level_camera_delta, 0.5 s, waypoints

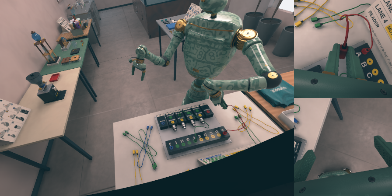R -169 676 882, -30 91 -29, -70 0 72, 110. L 435 754 558, 59 77 -25, -41 2 -91, 14. Base. Camera 985, -9 73 68, 99 13 0

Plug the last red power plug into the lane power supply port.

R499501500500500500500 L405547572488474466486 B500500500
